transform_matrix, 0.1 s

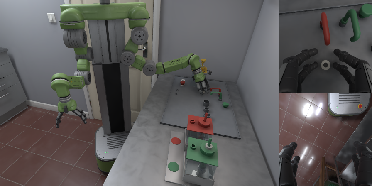R 373 -266 830, 0 0 -100, 0 100 0, 126, tips 18 -74 147, 18 74 147, -18 74 147, -18 -74 147. L 237 656 832, 32 38 -87, 77 -64 0, 36, tips 19 26 146, 18 -26 147, -18 -26 147, -18 26 147. Base. Camera 1165 -37 1454, -84 18 -52, 21 98 -1
right matrix: -1.000 0.000 -0.001 0.373 0.000 1.000 0.000 -0.266 0.001 0.000 -1.000 0.830; gripper: 0.126; thumb: 0.018 -0.074 0.147; index: 0.018 0.074 0.147; middle: -0.018 0.074 0.147; ring: -0.018 -0.074 0.147
left matrix: 0.556 0.767 0.319 0.237 0.665 -0.642 0.383 0.656 0.499 -0.001 -0.867 0.832; gripper: 0.036; thumb: 0.019 0.026 0.146; index: 0.018 -0.026 0.147; middle: -0.018 -0.026 0.147; ring: -0.018 0.026 0.147
base: 0.000 0.000 0.000

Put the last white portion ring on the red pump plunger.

right matrix: -1.000 0.000 -0.002 0.373 0.000 1.000 0.000 -0.266 0.002 0.000 -1.000 0.830
left matrix: 0.556 0.767 0.319 0.237 0.665 -0.641 0.382 0.655 0.498 0.000 -0.867 0.830; ring: -0.018 0.026 0.146
